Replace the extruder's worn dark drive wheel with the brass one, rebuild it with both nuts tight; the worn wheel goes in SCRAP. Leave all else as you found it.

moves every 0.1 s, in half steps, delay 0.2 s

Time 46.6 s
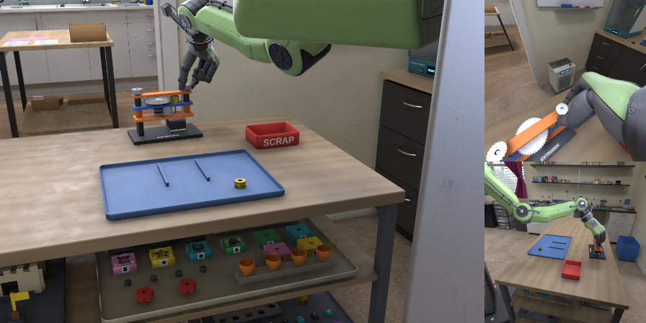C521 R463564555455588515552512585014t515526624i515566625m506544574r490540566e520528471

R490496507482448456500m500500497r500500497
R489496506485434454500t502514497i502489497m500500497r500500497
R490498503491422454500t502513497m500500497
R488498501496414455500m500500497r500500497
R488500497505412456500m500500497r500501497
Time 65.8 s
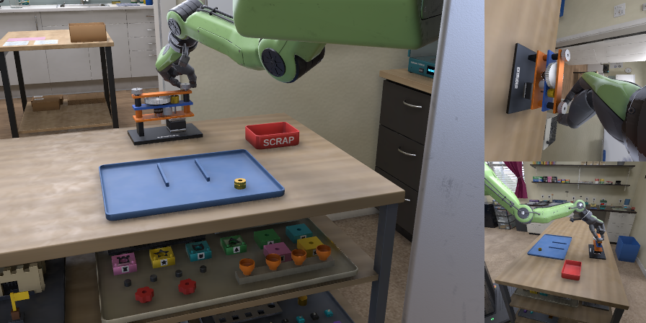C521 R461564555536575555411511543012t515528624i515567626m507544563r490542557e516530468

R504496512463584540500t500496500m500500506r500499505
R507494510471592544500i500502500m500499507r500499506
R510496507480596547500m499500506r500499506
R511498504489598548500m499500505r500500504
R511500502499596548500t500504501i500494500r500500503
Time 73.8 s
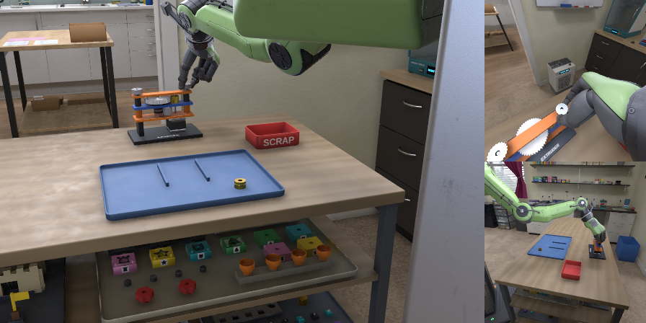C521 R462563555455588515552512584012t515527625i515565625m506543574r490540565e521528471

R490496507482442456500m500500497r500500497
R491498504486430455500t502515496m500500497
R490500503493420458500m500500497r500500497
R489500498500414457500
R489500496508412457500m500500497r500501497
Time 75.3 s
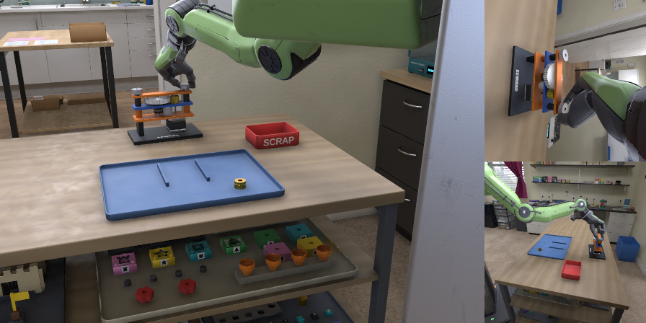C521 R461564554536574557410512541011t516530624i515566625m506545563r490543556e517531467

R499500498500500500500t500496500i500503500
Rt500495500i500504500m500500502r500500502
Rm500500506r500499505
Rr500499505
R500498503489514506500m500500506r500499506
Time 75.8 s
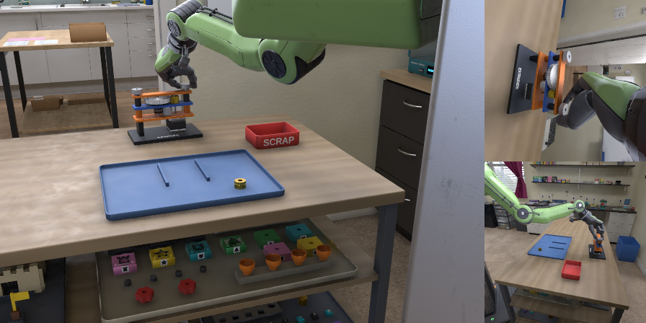C521 R461564554535573558409512540018t516525624i515570626m506544564r490542557e517531467

R499494508472540516500m500500502r500500505
R498492511460562527500m500500502
R500494513459576536500t499499500m500500502
R504496512463584540500
R509496508471592544500m500500502
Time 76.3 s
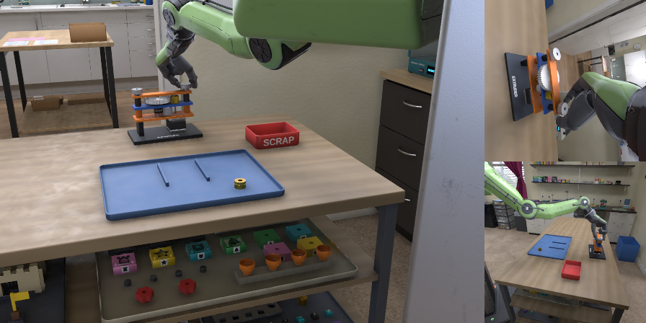C521 R461564555538589527426511566021t516523624i515572626m506544571r490541566e508520473

R509496506480596547500m500500502
R511498504490598547500m500500502
R511498502499596548500t500504500i500493499
R510500497506592548500
R511502494513580550500i500494500
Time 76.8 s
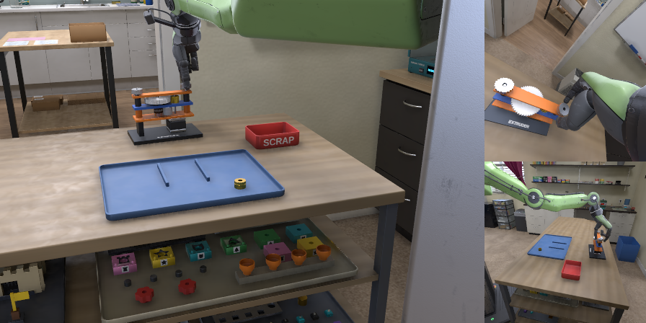C521 R461563555504599489491512599021t515522624i515572626m506543574r490541566e506513476

R510504493521566552500t500503500i500496500
R508502491520546543500t500503500
R504500495511522524500t500503500i500499500
R496500501499498498500i500497499
R492498506487478472500t501507499i502491498m500500498r500500498
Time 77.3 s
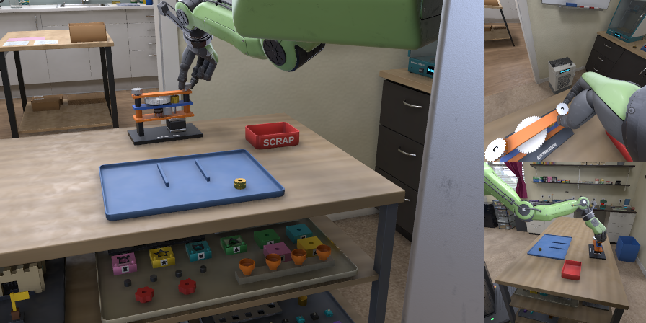C521 R462563555457590513551512585013t515526624i515566625m506543574r490541566e519527471

R490498507482458459500t501512497i502486496m500500497r500500497
R490498507482442456500t501514496i502486496m500500497
R491498504486430455500t502515496i502486496m500500497r500500497
R488498501492420456500m500500497r500500497
R489500498500414457500m500500497
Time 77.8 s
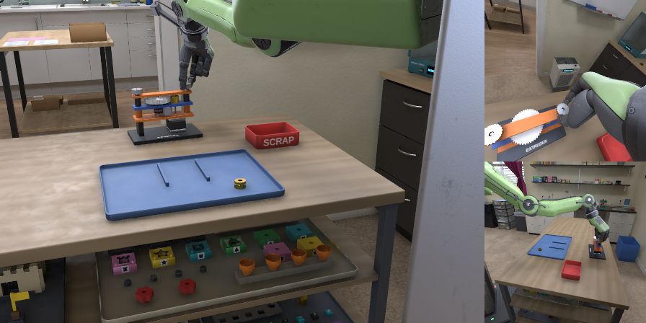C521 R462563555478597495529511595011t515527624i515563625m506543571r490541563e511519475

R489500496508412457500t501512497i502487497m500500497r500500497
R490502493513412458500t501513497i502485496m500500497
R490502490522414459500m500500497r500501497
R492504486528420461500m500500497
R496506485531426464500r500501498
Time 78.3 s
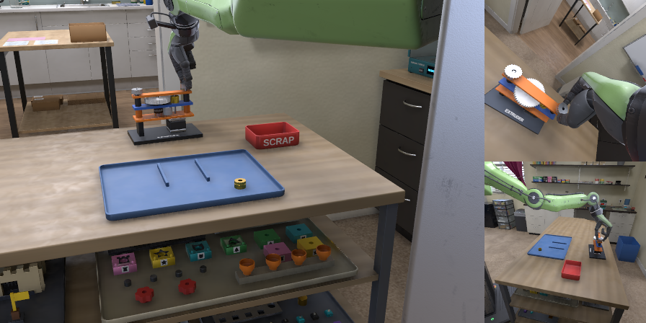C521 R461563555525597499457512589011t516529624i515564626m507544567r490541559e505514476

R498506484534434469500t500511497i502486496m500501498r500501499
R499506486534444475500
R500506487527460482500t500505499i501493498
R500504490516480491500t501500500i500499500m500499501r500499501
R499502496495506504500t500498500i500501500
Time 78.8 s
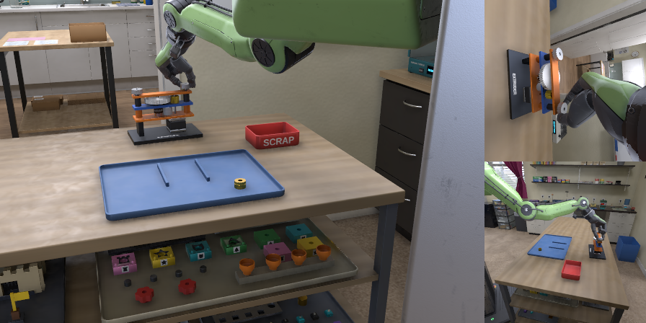C521 R461563555538579549413512548011t515529624i515565626m507545563r490542556e514528469

R500498503474538515500t500497500i500502500
R499496508460562527500t500496500i500502499
R500496510459576536500t500495500i500505499m500500502r500500502
R504494512463584540500m500500506r500499505
R508494511471590544500i500503500m500500506r500499506
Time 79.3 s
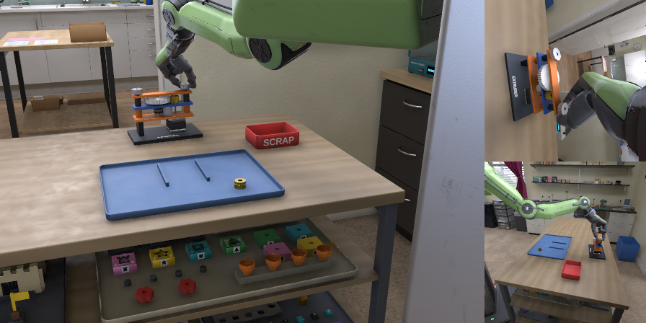C521 R461564555538589527426511566016t515525624i515568626m507544564r490541557e508520473

R510496507480596547500m499500506r500499506
R511498504489598548500i501499500m499500504
R511500502499596548500t500505500i501495500m500500504r500500503
R512502496506592548500i500495500
R510502493513580550500i500495500
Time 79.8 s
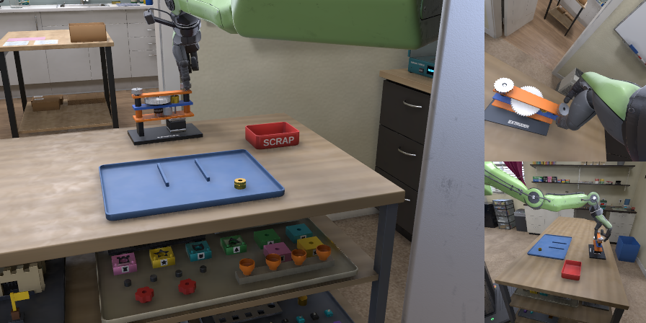C521 R461563555498599488500512599020t515523624i515572625m506543572r490540565e508515476

R510502493521566552500t500504500i500495500
R510502493520546543500t500499500i500499500
R504502495511522524500t500504499i500496499m500500499r500500499
R496500501499498498500t501510497i501491497m500500497r500500497
R492498506486478475500t501507498i501494498
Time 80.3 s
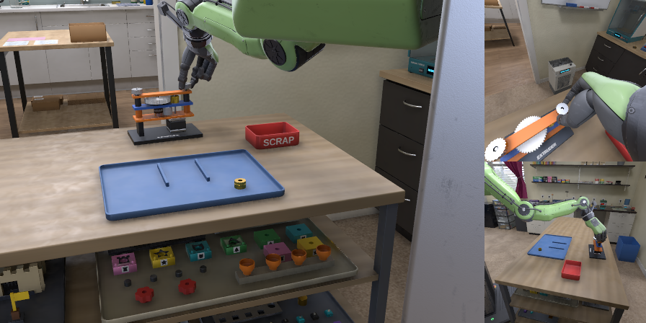C521 R462563555456589515552512585014t515526624i515566626m507543574r490540566e520528471

R489496508480458460500t501506499m500500497r500500497
R489496508482442456500t501507499i501495499m500500497r500500497
R489498506488428454500t501509498i501493498m500500497r500500497
R490500503494420455500t502511497i501491498m500500497r500500497
R490500500500414457500t501512497i501490498m500500497r500500497
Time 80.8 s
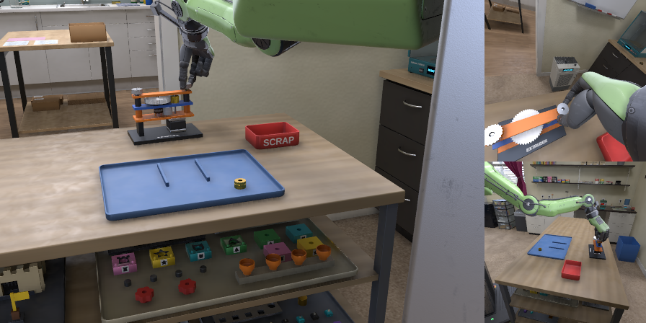C521 R462563555478597495530512595012t515527624i516565625m507543570r490540562e511519475

R489500496508412457500t500507499i501494499m500500497
R491502492513412458500t499505499i501495499m500500497r500501498
R493504490520414457500t499504499m500501498
R494504489526420461500t499505499i501493499r500502499
R496504488531426464500t499506498i501491498m500501499
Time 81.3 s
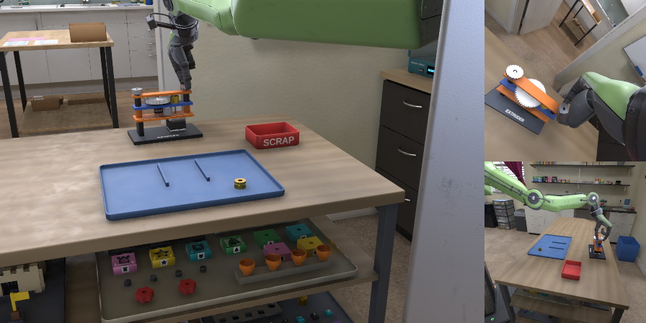C521 R461563555528596504450511586011t516529624i515566625m507543565r490541558e506517474

R499506488534436469500t499508498i501490497r500501499
R502506489535444476500t499509498i502488497m500501499
R501504492527460482500t500504499i501494499
R501502494514480492500t500499500i500500501m500500501r500500501
R500502497506494498500t500498500i500501500m500499501
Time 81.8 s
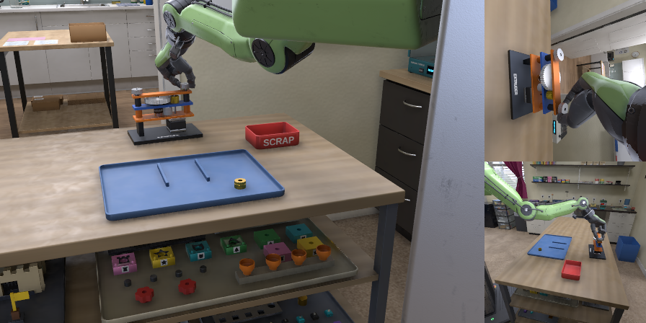C521 R461564554538578549413512548011t516529624i515566625m507545564r490543557e515528469

Rt500497500i500502499
Rt500496500i500503499
Rt500496500i500503500
Ri500503500
Rt500498500m500499504r500498504
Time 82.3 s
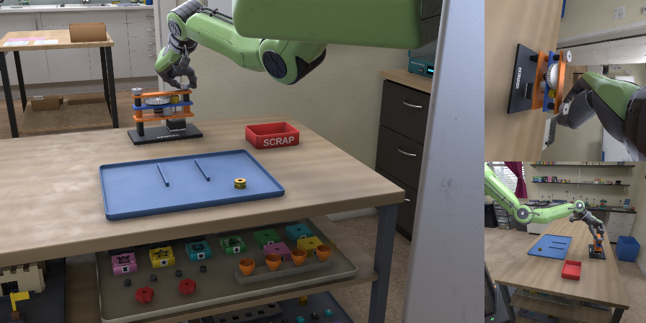C521 R461564554535573558409512540016t515526624i515569625m507544565r490543558e518531467

Rm500500506r500498506
R497498500m499500506r500498506
Rt500499500m499500505r500499504
Rr500500503
Rm500500502
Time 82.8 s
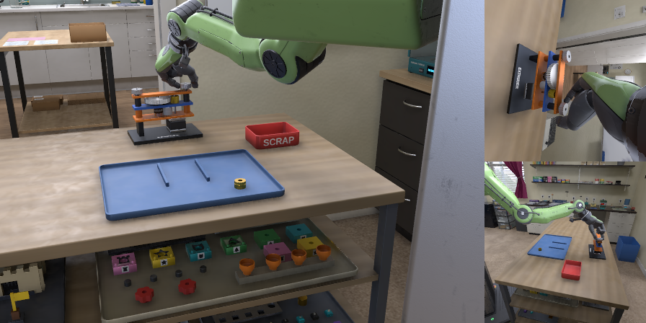C521 R461564554535573558409512540020t515523624i515572625m507544570r490540563e517531467

Ri500499500m500500502
R500500500496504501500
R499496506480526510500
R499494508466550521500
R498494511458570531500
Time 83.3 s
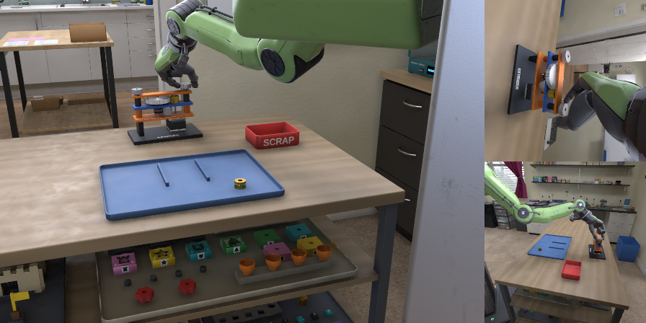C521 R461564554538578550413512547020t515523624i515572625m506543574r490540566e515529468

R501496512460580537500
R506494511468588544500
R509494508476594545500
R510496507485598546500
R511498504493598548500t500503500i500496500
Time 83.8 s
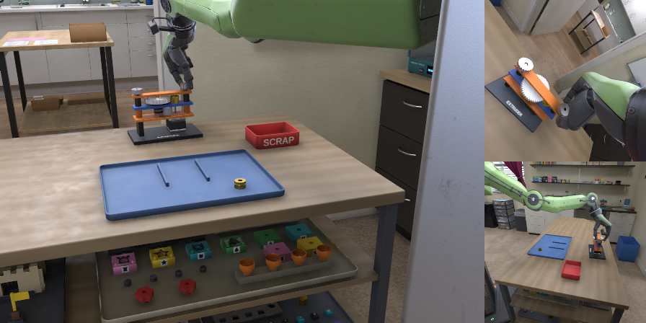C521 R461563555520598495465512593020t515523624i515572625m506543574r490540566e505513476

R512502499502594549500t500504500i500495500
R511502494510588550500i500495500
R510502493518574551500t500503500i500495500
R510502493523556550500t500503500i500495500
R505502494515532534500
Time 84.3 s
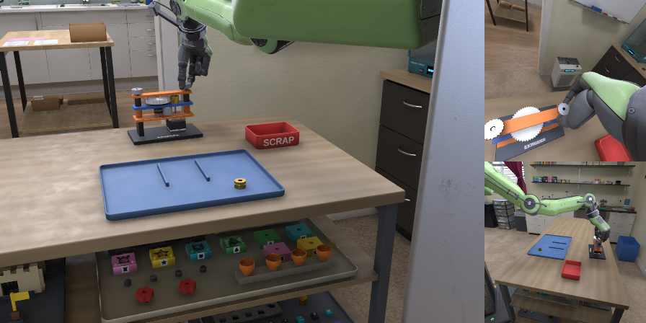C521 R462563555468595503541511591014t515526624i515567625m506543574r490540566e514523473

Rt500501500
R495500504492488486500t500506499i501492498m500500499r500500498
R492498506482468466500t501512497i502487496m500500497r500500497
R489496506480450457500t501514496i502487496
R489496506484436455500t501515496i502486496m500500497r500500497
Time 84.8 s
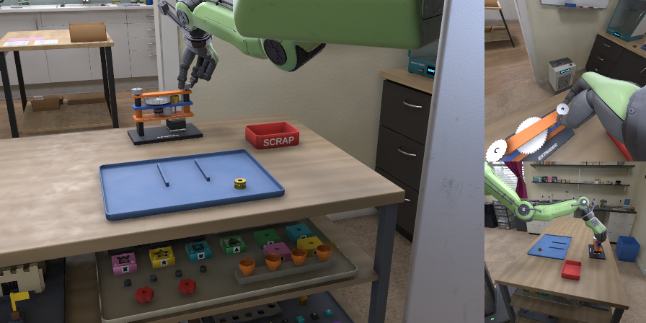C521 R462563555466594505544512589011t515527624i515564625m506543573r490540564e515524473

R490498503491424454500m500500497r500500497
R490498500498416457500m500500497
R489498496503414458500m500500497r500500497
R490500493510412457500
R491502492519412458500m500500497r500501497
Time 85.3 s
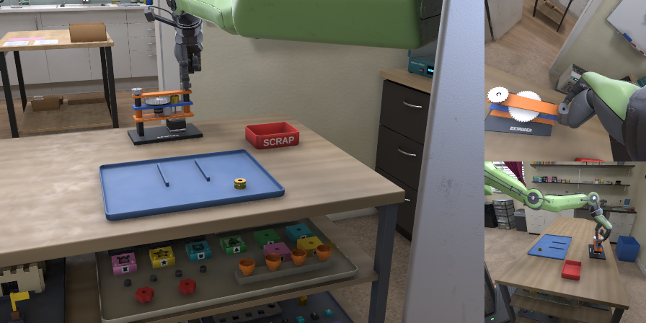C521 R461563555507599489486512598011t515528624i515564625m506543569r490540561e506513476

R494502489524416459500
R496504488530424463500t501513496m500500497r500501498
R498504487532430466500
R499504488534440472500
R500504490532452479500t500509498i502488497m500501499r500501499
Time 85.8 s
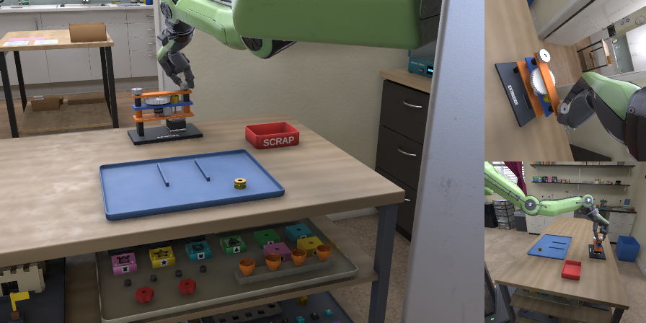C521 R461563555538587530424511564010t516529624i515565626m506544565r490542557e509521472

R501502492520470487500t500503499i501496499m500501500r500501500
R499502496506492495500t500499500i500501500m500500501r500500501
R500498503484522509500t500497500i500501500r500499501
R499496508464552522500t500496500i500502500
R498494511458570531500t500495500i500503499
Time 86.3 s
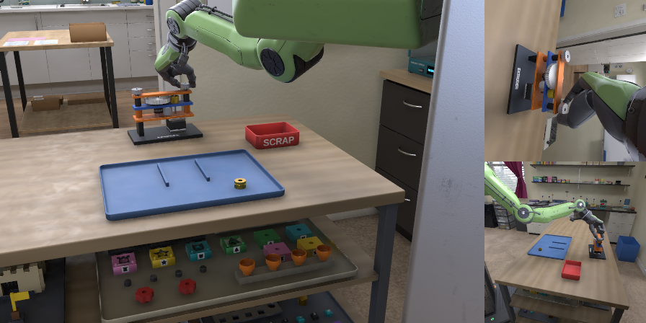C521 R461564554537575555411512543013t516528624i515567626m506544564r490542557e517530467

R501494512460580537500i500505499m500499504r500499504
R506494511467588542500t499497501i500503500m500500506r500499505
R509496508476594545500m500500506r500499506
R510498507486598548500t499499500m500500505r500500505
R511498504493598548500t499505500i500495500m500500504r500500504
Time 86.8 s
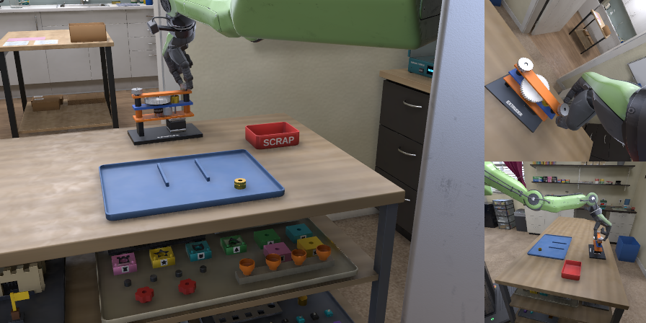C521 R461563555524597499457512590020t516522624i515572625m506543569r490541561e505515475

R512500499502594549500t500506500i500494500
R511500494510588550500i500493500
R510502493518574551500t500505500i500494500
R510502493523558550500t501505499i501494499
R507502492515532534500t501510497i502490497m500500498r500500497
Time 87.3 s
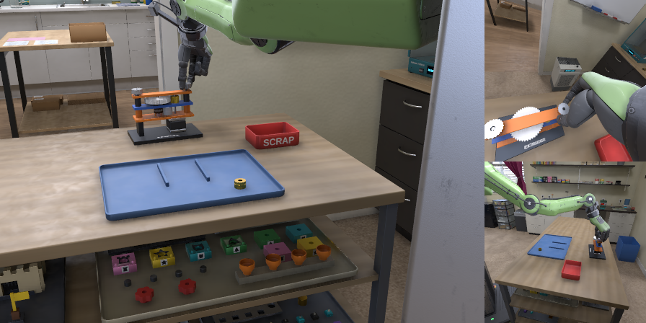C521 R462563555468595503541511591013t515527625i515566626m506543574r490540566e514523473

R500502497t501514495i502486495m500500497
R494500505492488486500t501514496m500500497r500500497
R490496507482468466500m500500497r500500497
R489496506482450456500t502515496i502489497m500500497
R489496506484436455500m500500497r500500497
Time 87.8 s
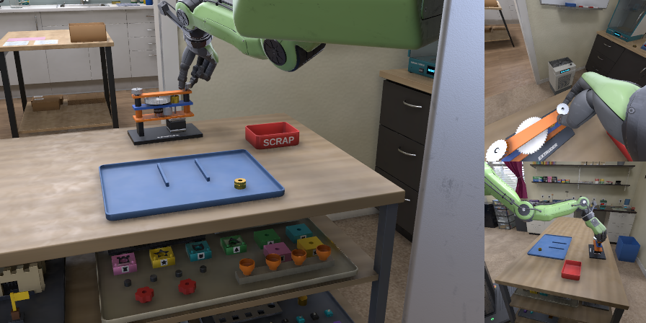C521 R462563555462592508547512588011t515528624i515564625m507543571r490540563e518526472

R490498503489424456500
R490498500498416457500i502488496m500500497r500501497
R490500497503414458500
R491502494510412457500
R491502492519412458500t502513497i502487496m500501497r500501498
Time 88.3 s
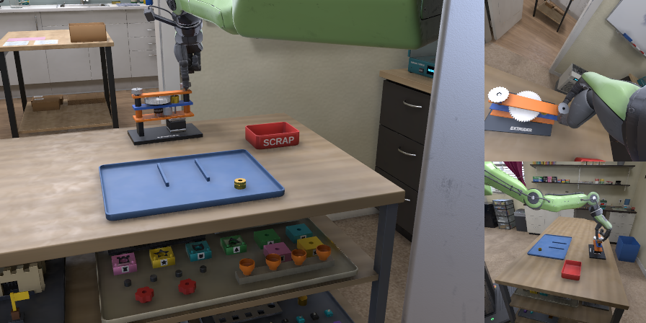C521 R461563555512599490479512597010t515529624i516565625m507543566r490541558e505512477

R493502490524416459500
R496504488530424463500
R498504487533430468500
R499506488534440472500
R500506490532452479500t502509497i501490497r500501500
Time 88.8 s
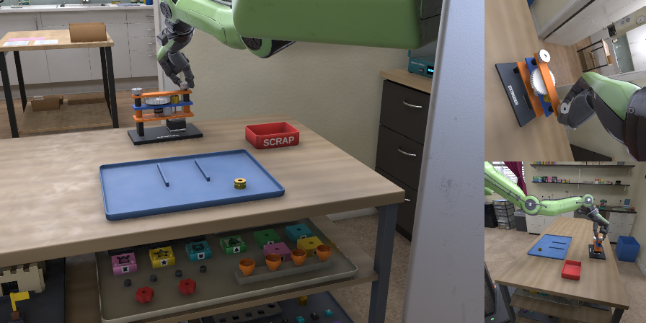C521 R461563554539585535420511559011t515529624i516565625m507544563r490542556e511524471

R501504492522470486500t500503499i500497499r500501500
R502502496509488496500t500499500i500501500r500499500
R500500500502498499500t500497500i501502500r500499500
Rt500496500i501503500
R500500500500500500500t500496500i500503500
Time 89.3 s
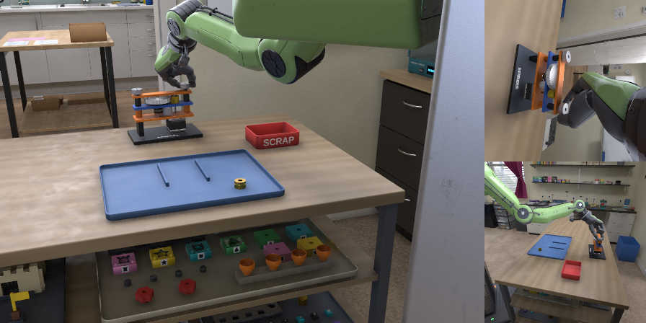C521 R461564554535573558409512540013t515528624i515567625m507544563r490542556e517531467

Rt500496500m500500502r500500502
R500498500498502501500m500499506r500499505
R500496500489516508500i500501500m500498507r500498506
R498494501479532516500m500499507r500498506
R498494507472546523500m499500505r500499505
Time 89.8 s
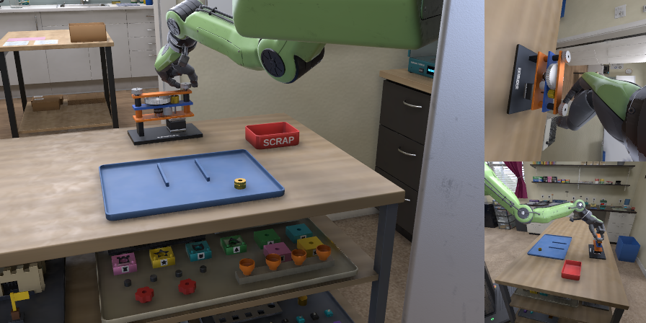C521 R461563554536575556410512542019t514523624i516570625m507544567r490541559e517531467

R500496510470558530500
R504496512473568538500i499501500m500501502
R507496512477572542500
R507498510484572542500
R508498507491568542500t501503500i500496500r500500501
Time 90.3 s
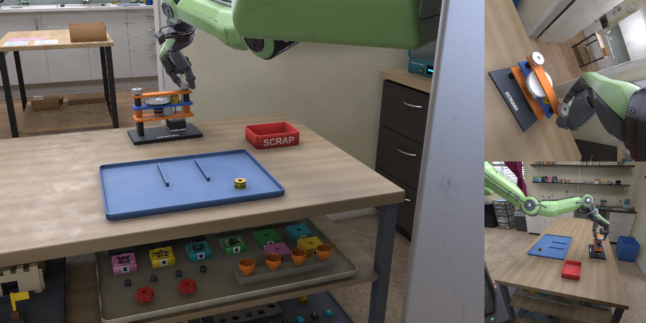C521 R461563555527595512446505584020t514523624i515572625m506543574r490540565e509520473

R507498502495558536500t500504500
R505498496499544528500i500496500
R504500495500524517500t500503500i500496500
R502500499t500503500i500496500
Ri500495500
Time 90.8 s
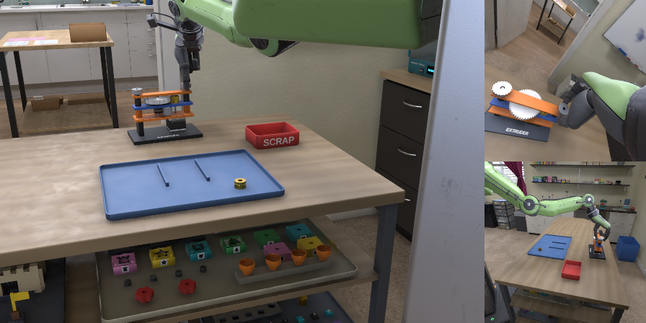C521 R461563555501600500488500599015t515526624i515568625m507544574r490540566e511521474

Rt500499500i500499500
Rt501504499i501495499r500501499
Rt501510498i501490497m500500497r500500497
R499498498t501514497i502486496
R499496498i502487496m500500497r500500497
R500496500500500500500t501514496i502486496m500500497r500500497
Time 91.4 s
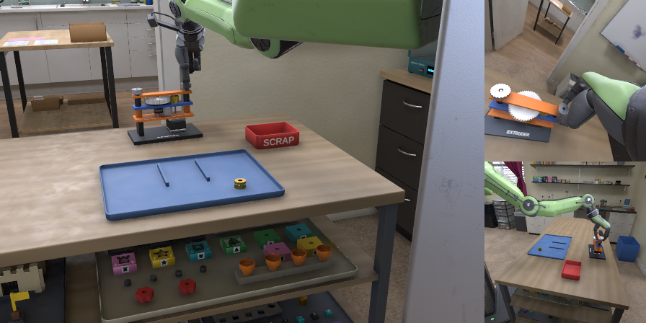C521 R461563555500600500489500599012t515528624i515565625m507544573r490540565e512521474

R500496500m500500497r500500497
Rm500500497r500500497
Rm500500497r500501497
hold
Rm500500497r500501498
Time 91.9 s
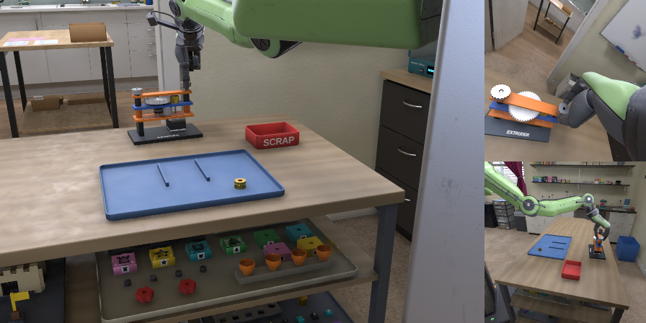C521 R461562555500600500489500599010t515529624i515565625m507544568r490540560e512521474

hold
Rm500500497r500501498
R500496500
R500488500
R500478497500502500500
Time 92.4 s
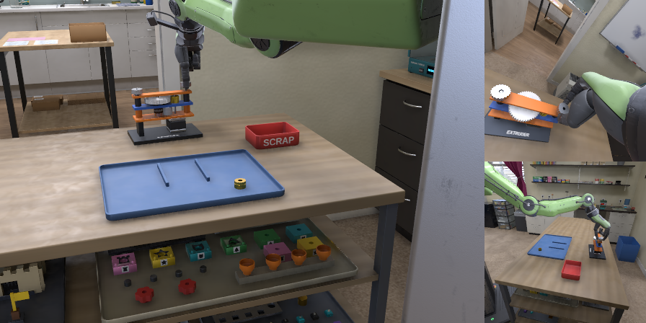C521 R461562555500600500489500599010t515529624i515565625m507544564r490542557e512521474

R500472493
R496472485m500501500r500501499
R492486463500498500500
R488506441500496500500
R484526425500490500500
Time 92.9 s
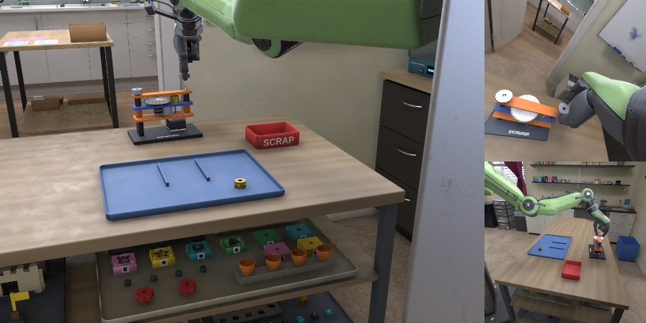C521 R460556551500600500489500599011t515529624i515565625m507545563r490543555e513523473

R479540416499486498500
R479554416499482498500
R479562418500478500500
R480568420500476500500
R482570426498476501500
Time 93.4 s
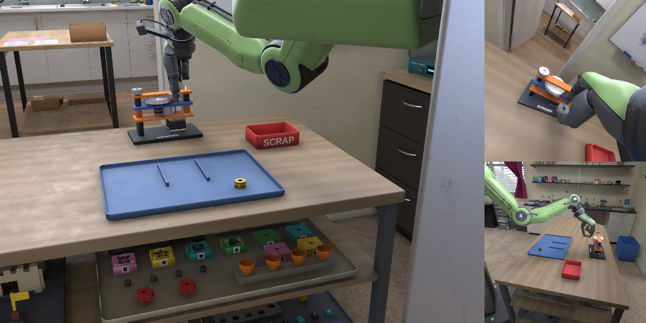C521 R456568529500600501475499597011t515529624i515565625m507545563r490543555e520537461

R483572440498478501500
R488570457500482500500
R493562478500488500500
R497550492500494500500t502510497i502489497
R499534498500496500500t500503499i500496499
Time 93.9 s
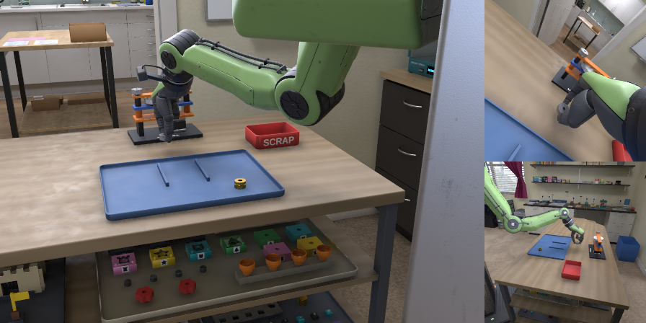C521 R453587515500600500457500591011t515529624i515565625m507545563r490543555e524546450

R500520500t500499500i500501500
R500508500t500498500i500502500
Rt500497500i500503500
R498502501t500496500i500504500
R498504501499500498500i500504500r500500501
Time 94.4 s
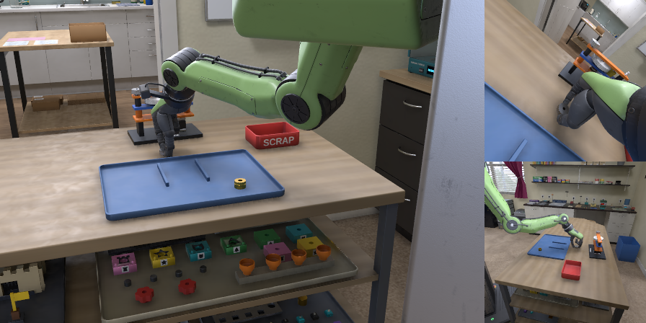C521 R453592515500600500456500590015t515526624i515567625m507545563r490543555e524546449

Rm500500501
Ri500504500
Ri500504500
Ri500504501
Ri500504501
hold
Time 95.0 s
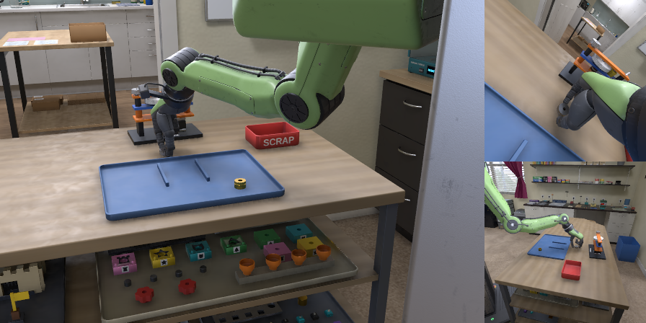C521 R453592515500600500456500590019t515523624i515570625m507545564r490543556e523546449

R500502500
R500492500500502500500
R500478500
R498458501500504500500i499499500m500499504r500498503
R498444504500506500500i500498500m500500506r500498506
R489434518500508500500m499500506r500497507
